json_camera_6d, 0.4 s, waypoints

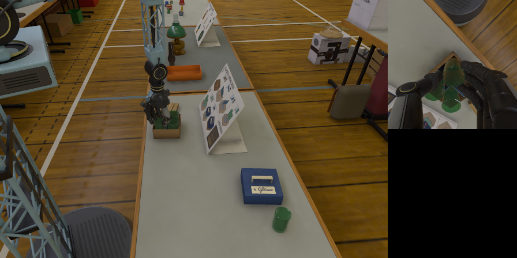R -169 -43 1354, -2 78 63, -71 -45 54, 47, tips 0 -33 176, 30 26 178, 0 37 179, -30 25 177. Base. Camera 893, -1 -79 -62
{"arm": {"position": [-0.169, -0.043, 1.354], "rotation": [-0.705, 0.436, -0.559, -0.709, -0.453, 0.541], "gripper": 0.047, "thumb": [0.000, -0.033, 0.176], "index": [0.030, 0.026, 0.178], "middle": [0.000, 0.037, 0.179], "ring": [-0.030, 0.025, 0.177]}, "base": [0.000, 0.000, 0.000]}

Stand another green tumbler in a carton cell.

{"arm": {"position": [-0.169, -0.045, 1.353], "rotation": [-0.705, 0.437, -0.559, -0.709, -0.453, 0.541], "gripper": 0.049, "thumb": [0.000, -0.034, 0.176], "index": [0.030, 0.027, 0.177], "middle": [0.000, 0.038, 0.179], "ring": [-0.030, 0.026, 0.177]}, "base": [0.000, 0.000, 0.000]}
